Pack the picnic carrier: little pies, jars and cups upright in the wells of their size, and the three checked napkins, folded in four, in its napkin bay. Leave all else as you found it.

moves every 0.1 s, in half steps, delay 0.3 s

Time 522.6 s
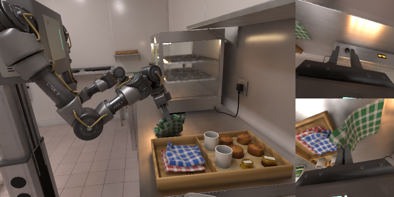C517 R517587437533595500501500600004e440569402 L485589529559581504494500600033e386579509

R510482446500502494500e492504493
R510482446499502496500e493504496
R510484446499500496500
R508488446498500495500
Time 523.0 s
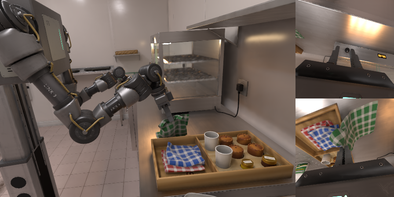C517 R519583426536593500501500600004e438570399 L485589529559581504494500600033e386579509

R506492445497500497500
R504496446494500498500
R502498446
R501500448496500499500
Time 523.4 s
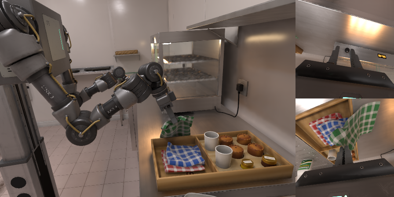C517 R521580415539592499501501600004e437571398 L485589529559581504494500600033e386579509

R503500448497500497500
R504498446495502496500
R502498446494502498500
R501498448
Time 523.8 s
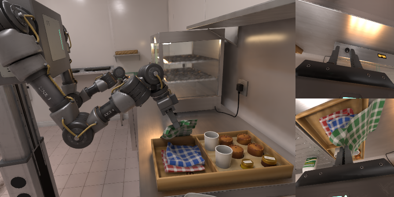C517 R521580404540592497501503600004e436572395 L485589529559581504494500600033e386579509

R502500452496500499500
R503500461496500499500
R500498475496500499500
R500498487
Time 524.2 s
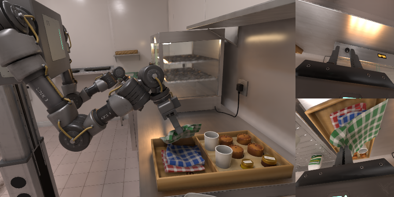C517 R522580393541591494501506600004e435572392 L485589529559581504494500600033e386579509

hold
hold
hold
hold
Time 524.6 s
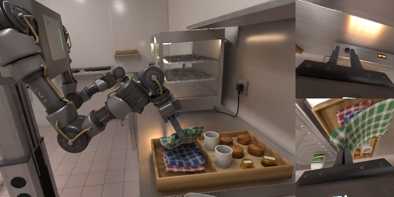C517 R522580388542590493501507600004e434572390 L485589529559581504494500600033e386579509

hold
hold
hold
hold
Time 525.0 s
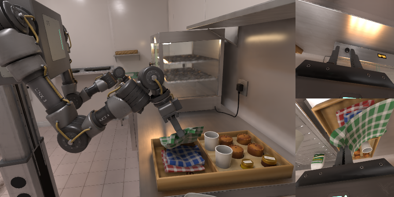C517 R522580388542590493501507600004e434572390 L485589529559581504494500600033e386579509

hold
R499500496
R498502489498500499500
R496504480
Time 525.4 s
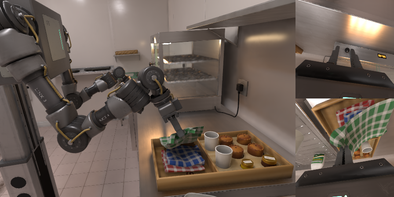C517 R522580388542590493501507600004e434572390 L485589529559581504494500600033e386579509

R494504473496500499500
R494504473496500499500
R494506473496500499500
R493506470496500499500
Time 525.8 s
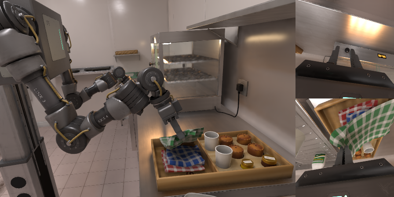C517 R521580385542590492501508600004e434573389 L485589529559581504494500600033e386579509

R493504470496500499500
R495502477496500499500
R497502484
R499502491
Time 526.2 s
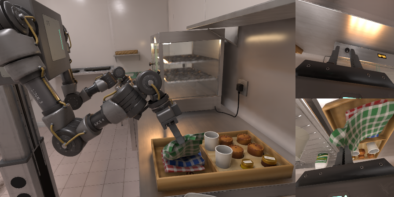C517 R520582380543590490501511599004e432573387 L485589529559581504494500600033e386579509

hold
hold
hold
hold
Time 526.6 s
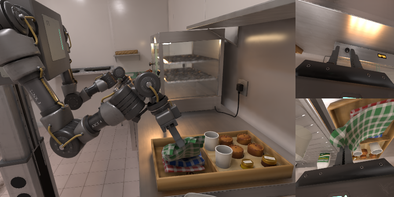C517 R520582377544589489501512599004e431574386 L485589529559581504494500600033e386579509

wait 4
R500506506497500501500
R500512513496502505500
R501520517495502509500
R502524524492502512500
R503524528490502511500
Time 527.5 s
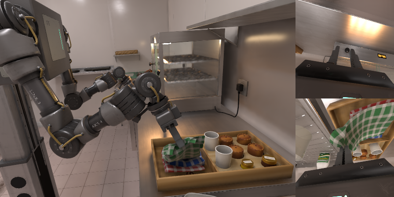C517 R520583378543590488501513599004e431574385 L485589529559581504494500600033e386579509

R502520530490502511500
R502516532490502509500
R501514534489502509500
R500514532487502508500
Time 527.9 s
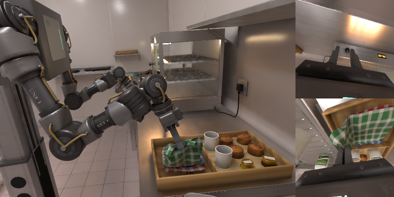C517 R520588382535592481501519598004e433573380 L485589529559581504494500600033e386579509

R502516532487502508500
R502518532487502508500
R502516532487502508500
R500516532489502509500
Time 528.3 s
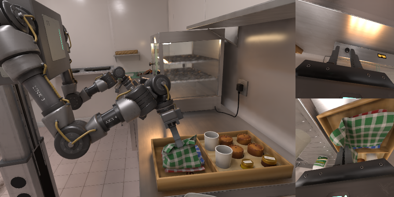C517 R520591389529592473501528596004e438570377 L485589529559581504494500600033e386579509

R500516532487504508500
R500516530487504508500
R501518528487504508500
R502520526487504506500
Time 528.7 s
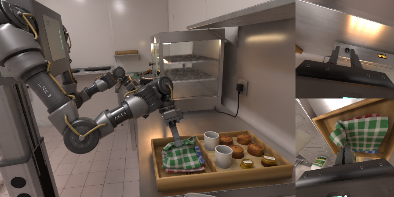C517 R521594395524591465501536593004e444567378 L485589529559581504494500600033e386579509

R500520525488504504500
R499522523488504504500
R499520523490504505500
R500516519492504506500
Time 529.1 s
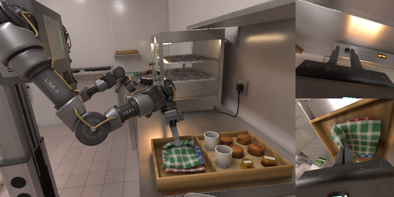C517 R521598401517587455502546589004e450564381 L485589529559581504494500600033e385579509

R501510515492502504500
hold
R499502502
hold
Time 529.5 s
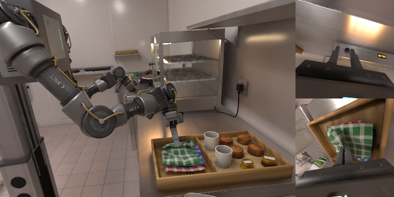C517 R521602406513584448503552585004e454561385 L485589529559581504494500600033e385579509

hold
hold
hold
hold
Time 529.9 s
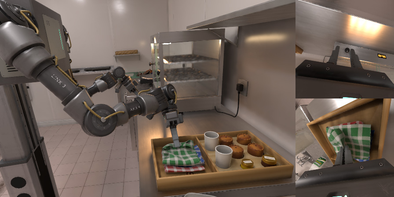C517 R521603406513584447502553585004e455561386 L485589529559581504494500600033e386579509

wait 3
R500502506
R500506513
R501508515
R499508515
hold
R499502504
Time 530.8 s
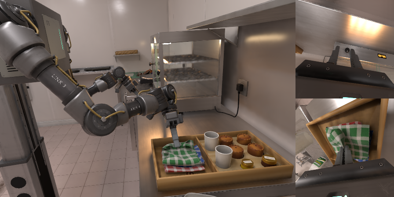C517 R521603407513584447502553585004e455561387 L485589529559581504494500600033e386579509

hold
R500500500
hold
R499500502504500501510
R500500506510500501504
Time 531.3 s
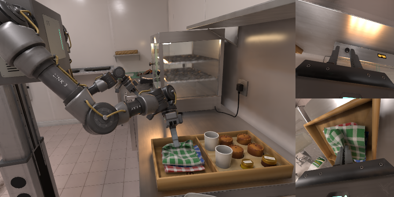C517 R521605409513584447502553585004e456560388 L485589529559581504494500600033e386579509

R499498510517500499514
R499498515525502500500
R498496518532502500524
R498498518532500500500
R499498516527500501507
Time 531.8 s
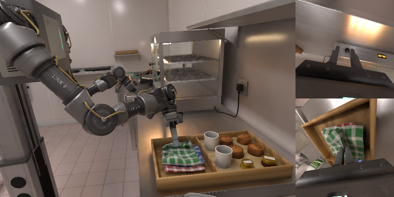C517 R521605411512587453502547588006e454561389 L485589529559581504494500600033e386579509

R500498513523500501500
R499498508515500501500
R499500504
hold
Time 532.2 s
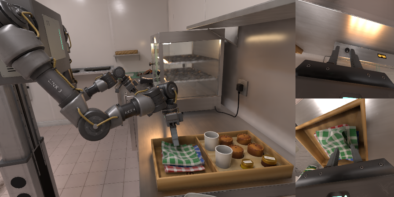C517 R521604414512595472503528596036e448565392 L485589529559581504494500600033e386579509

hold
hold
hold
hold
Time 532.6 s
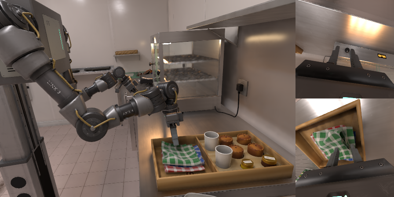C517 R521604415511597479502521598036e447566393 L485589529559581504494500600033e386579509

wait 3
R501494503503500499500
R501490504505500498503
R501484509508500496500
R501480511508500494500
R502476513509498492500
R503474516510498491500
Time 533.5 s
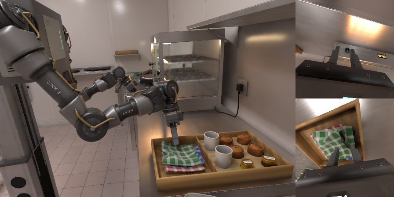C517 R521603416512597480503520598036e446566394 L485589529559581504494500600033e386579509

R506470519512498489500
R507466522511500487500
R507470517508500488500
R504478512507500492500
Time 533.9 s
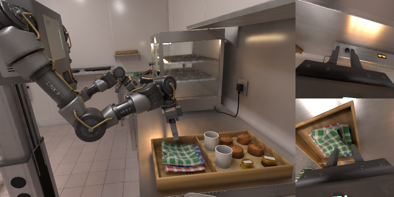C517 R521598418517598487503513599039e445567396 L485589529559581504494500600033e386579509

R502488507
hold
hold
hold
